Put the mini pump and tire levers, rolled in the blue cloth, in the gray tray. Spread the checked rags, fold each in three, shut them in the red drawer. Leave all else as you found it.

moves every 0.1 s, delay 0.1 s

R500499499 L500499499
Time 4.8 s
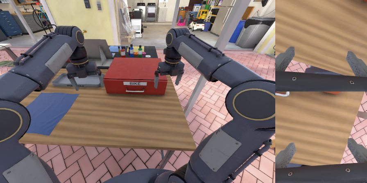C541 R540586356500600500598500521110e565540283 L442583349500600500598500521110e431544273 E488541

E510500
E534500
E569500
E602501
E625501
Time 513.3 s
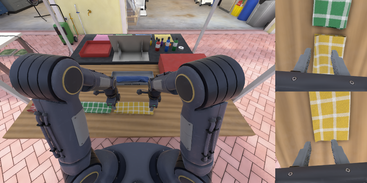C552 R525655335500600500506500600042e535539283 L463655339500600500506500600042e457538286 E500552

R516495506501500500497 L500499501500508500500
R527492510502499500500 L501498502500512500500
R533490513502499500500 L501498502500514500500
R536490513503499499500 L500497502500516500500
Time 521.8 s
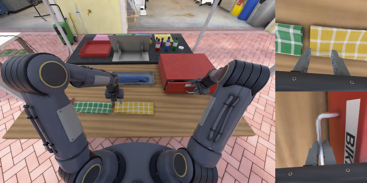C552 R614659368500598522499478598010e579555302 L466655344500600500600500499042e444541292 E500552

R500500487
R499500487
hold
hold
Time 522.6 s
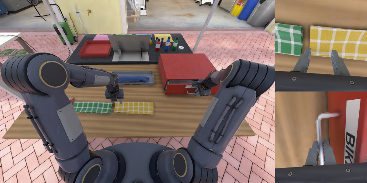C552 R614659365500598522499478598010e580553300 L466655344500600500600500499042e444541292 E500552

R500500475
R500500472
R500500470
R500500468
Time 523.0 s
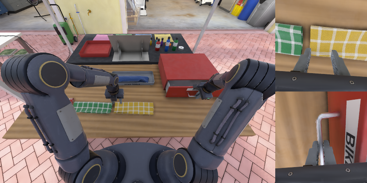C552 R614659357501597522499478597010e580550296 L466655344500600500600500499042e444541292 E500552

R500500468
R500500468
R500500468
R500500468
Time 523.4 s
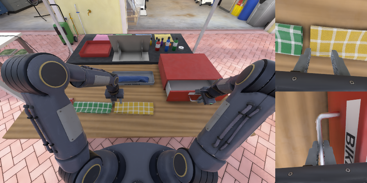C552 R614659347501597522499478597010e581547290 L466655344500600500600500499042e444542292 E500552

R500500468
R500500468
R499500469
R499500471
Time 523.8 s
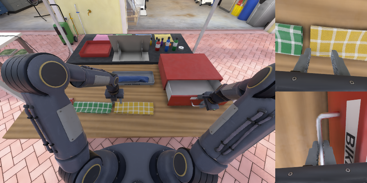C552 R614659337501597522499478597010e582544283 L466655344500600500600500499042e444542292 E500552

R499500474
R499500478
R499500482
hold
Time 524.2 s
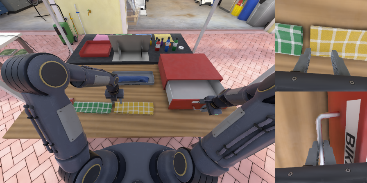C552 R614659330501598522499478598010e583542278 L466655344500600500600500499042e444542292 E500552

hold
R499500493
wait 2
R499500491
R499500489
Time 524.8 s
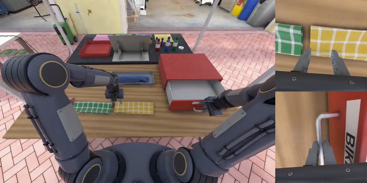C552 R614659329501598522499478598010e583541277 L466655344500600500600500499042e444542292 E500552

R499500487
R499500487
R499500487
R499500487
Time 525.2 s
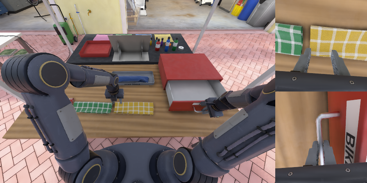C552 R614659327501598522499478598010e583541275 L466655344500600500600500499042e444542292 E500552

R499500487
R499500487
R499500487e498499500
R499500488
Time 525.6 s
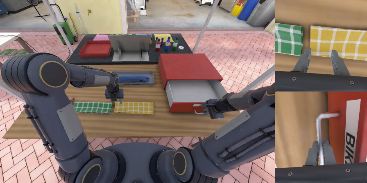C552 R614659324501598522499478598010e583540273 L466655344500600500600500499042e444542292 E500552

R499500488
R499500487
R499500487
R499500487
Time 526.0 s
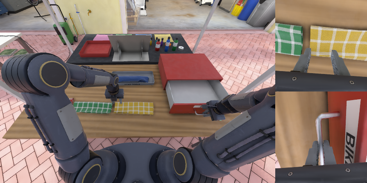C552 R614659322501598522499478598010e583540272 L466655344500600500600500499042e444542292 E500552

R499500487
R499500487
R499500487
R499500487
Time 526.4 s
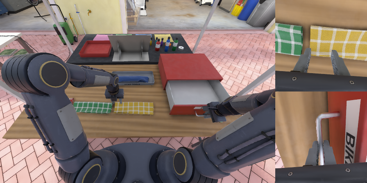C552 R614659319501598522499478598010e583539271 L466655344500600500600500499042e444542292 E500552

R499500488
R499500488
R499500488
R499500487
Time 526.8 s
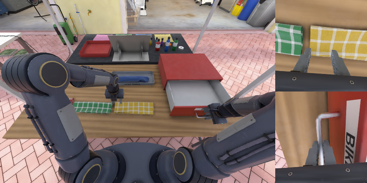C552 R614659317501598522499478598010e583539269 L466655344500600500600500499042e444542292 E500552

R499500487
R499500487
R499500487
R499500487
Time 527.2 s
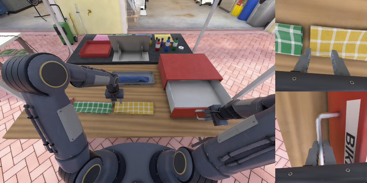C552 R614659314501598522499478598010e583539267 L466655344500600500600500499042e444542292 E500552

R499500487
R499500487
R499500487
R499500487
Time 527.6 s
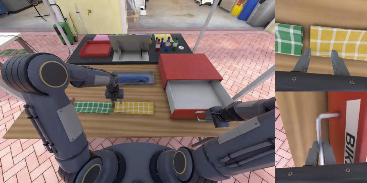C552 R614659312501598522499478598010e583538265 L466655344500600500600500499042e444542292 E500552

R499500488
R499500488
R499500487
R499500487
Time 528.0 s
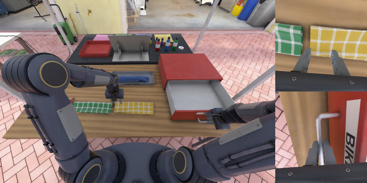C552 R614659310501598522499478598010e583538264 L466655344500600500600500499042e444542292 E500552

R499500488
R499500488
R499500487
R499500488
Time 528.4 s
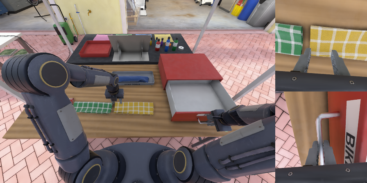C552 R614659307501598522499478598010e583537262 L466655344500600500600500499042e444542292 E500552

R499500490
hold
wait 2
R499500495498502502510
R499500495498503502514
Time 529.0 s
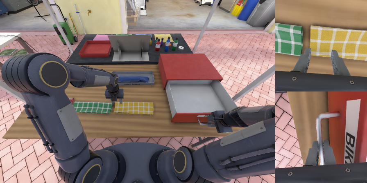C552 R614659306501598522499478598010e583537261 L466655344500600500600500499042e444542292 E500552

R499498495
R499495494498503502500
R498487492
R499479494
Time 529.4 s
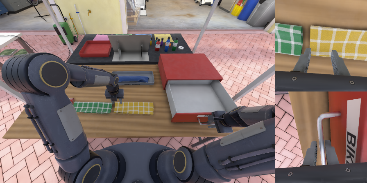C552 R614659305500598520501480598023e582537261 L466655344500600500600500499042e444542293 E500552

R500474495
R499472495
R493471497498504501500
R486472500496509501504
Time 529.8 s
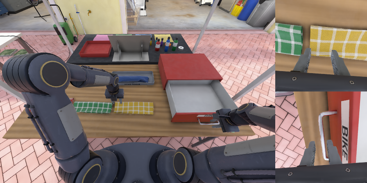C552 R614649303499598520503480598024e580535249 L466655345500600500600500499042e444542293 E500552

R477471504495511501500
R468472506496512502506
R461476507496512502500
R460482507495513502500
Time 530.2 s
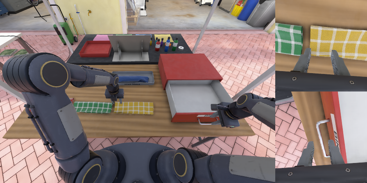C552 R605638304500599514516486598030e578536237 L466655345500600500600500499042e444542293 E500552

R461490509496514502500
R464497510497515502504
R464500511498517502500
R465500512498517502500
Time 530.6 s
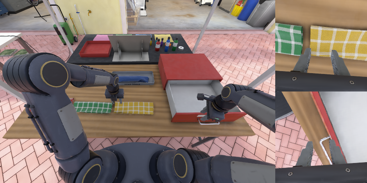C552 R590633308500600509535492593034e579536236 L466655345500600500600500499042e444542293 E500552

R463500514499517501500
R463500515499516501505
R463501516498517501500
R464501517498517502500
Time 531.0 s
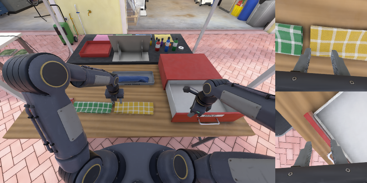C552 R575633314501600506556494582039e580536243 L466655345500600500600500499042e444542293 E500552

R463501517498517502500
R464501517499516501504
R464502517499516501500
R466502517499517501500
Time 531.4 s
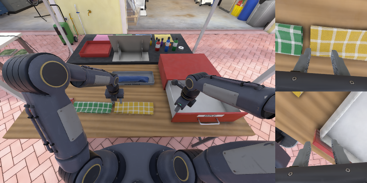C552 R562634321500600503572498569043e580536255 L466655345500600500600500499042e444542293 E500552

R467502516498517501500
R468502515498516501503
R468503515499516501500
R469505515500517501500 L500500499500501500500
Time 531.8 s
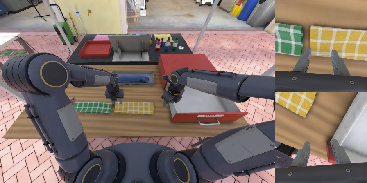C552 R547635329500600501588500548046e576536268 L466655345500600500600500499042e444542293 E500552

R469509516500517501500 L500501500
R468513517500517501500 L501502500500501500503
R468518517500516500500 L501503501
R470522515500516500500 L501505501500501500504
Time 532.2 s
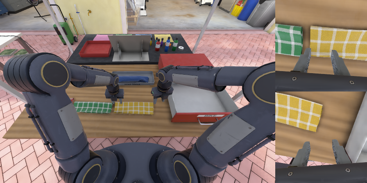C552 R535638335499600500596501529046e570538280 L466656345500600500600500498042e444542293 E500552

R476524513501516500500 L501506501
R482525510501516500500 L501506500501501501500
R489525505501513500500 L501506499
R495524501500508501500 L500507499500501500500
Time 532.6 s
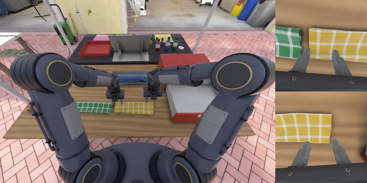C552 R523649342500600500600500503046e561542292 L467658345500600500600500497046e446543295 E500552

R499526499 L500509499
R501527499500501500500 L500510499
R501523499 L500509499
R500516499 L500506499
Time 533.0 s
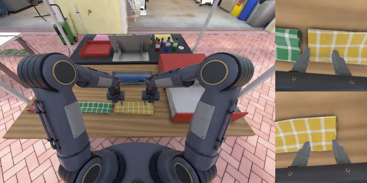C552 R522660343499600500600501495046e557546298 L467662345500600500600500496046e446544298 E500552

R500508499 L500503499
hold
hold
hold
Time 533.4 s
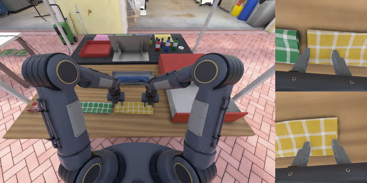C552 R522664342499600500600501495046e555547301 L466664345500600500600500496046e447545299 E500552

R500502500 L500502499
R500505500 L501506499
R501509500 L501510499
R501511500500499500500 L501511499
R500513500 L501513499
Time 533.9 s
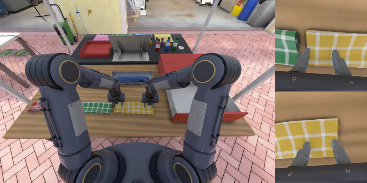C552 R522666343499600500600501495046e554548302 L467666345500600500600500496046e448546300 E500552

R500512501 L500512499
R501509500 L500510499
R501506500 L500506499
R500503499 L501503499
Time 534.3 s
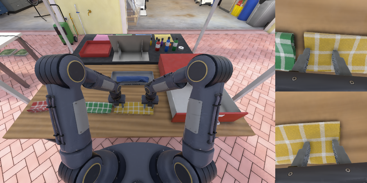C552 R522671343499600500600501496046e553551305 L467671345500600500600500496046e449549303 E500552

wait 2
L500499499
hold
R500501499 L500501499
R500502499 L500503499
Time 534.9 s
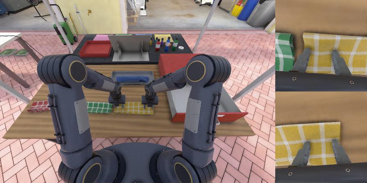C552 R522672343499600500600501496046e553551306 L467672345500600500600500496046e449549304 E500552

R500504499 L500504499
R500503500 L500503499
R500504499 L500504499
hold
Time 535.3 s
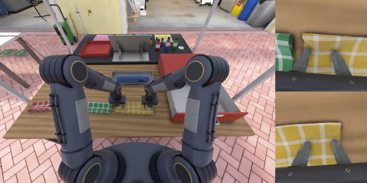C552 R522673344499600500600501496046e552552307 L467673346499600500600501496046e450550305 E500552

R500503499 L500503499
R500503499500499500494 L500503499500499499493
R499503499 L501503499
R498503499500500501490 L502502499500500499490
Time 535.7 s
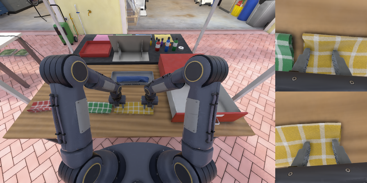C552 R522673344500600501600500497046e552552307 L467673346500600500600500497046e450550305 E500552

R497502499 L503502499
R497503499500500501494 L503503499500500500490
R496503499 L503503499
R497502499500500500495 L504502498500500499495
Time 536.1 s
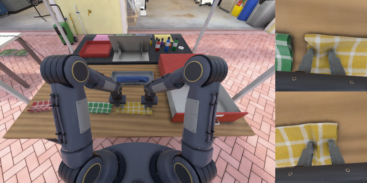C552 R522673344500600501600500496031e551552307 L468673346499600500600501497031e451550305 E500552

R496503499
R497503498499500501495 L503503499500500499494
R497503498 L504503499
R497503498500500501495 L504503499500500500495
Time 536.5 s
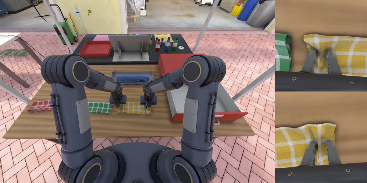C552 R521673344500600500600500496022e550552307 L469673346499600500600501497022e451550305 E500552

R496503498 L504503498
R496503498500500501495 L504502498500500499495
R497503499 L504503499
R497503499499500500494 L503503499500500499496
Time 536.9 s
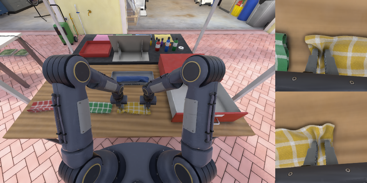C552 R519673344500600501600500496014e550552307 L470673345499600501600501497013e452550305 E500552

R497503499 L504503499
R497504498500500500496 L504503498500500500497
R496503498500500501500 L504503498
R496503498 L503503499
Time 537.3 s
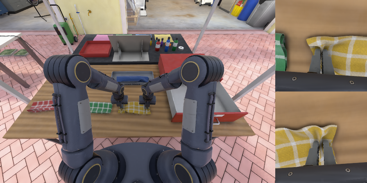C552 R519673344501600500600500496009e549552307 L471673346499600501600501497003e453550305 E500552

R496503498 L503503499
L504503499
hold
R498503499
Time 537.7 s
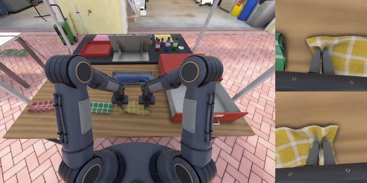C552 R518673344500600500600500496008e549552307 L472673346499600501600501497003e453550305 E500552

hold
hold
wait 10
L501502498500500499505
L500502498
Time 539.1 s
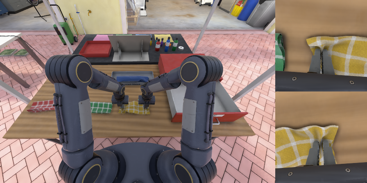C552 R517673344500600500600500496008e549552307 L472673346499600501600501497003e453550305 E500552

L498503499499500499509
L497503499
L496503499500500500506
L496503499
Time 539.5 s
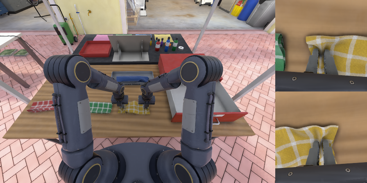C552 R517673344500600500600500496008e549552307 L471673346500600500600500496017e452550305 E500552

L495503499500500500506
L495503499
L495503499500500500506
L496503499
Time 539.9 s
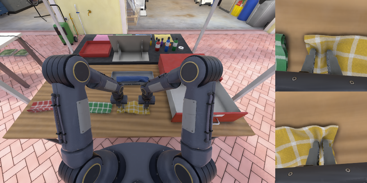C552 R517673344500600500600500496008e549552307 L470673346500600500600500496028e451550305 E500552

L495503499500499500507
L495503498
L495503498499500500506
L495503499
